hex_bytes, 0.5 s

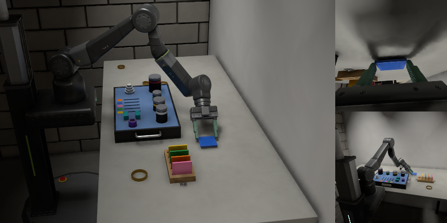R 152 880 1376, 8 72 -69, 99 0 12, 69. Base. Camera 903, 0 49 87, 100 1 0

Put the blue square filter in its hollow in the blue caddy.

4FE7E049E7F3A587FC768800800800
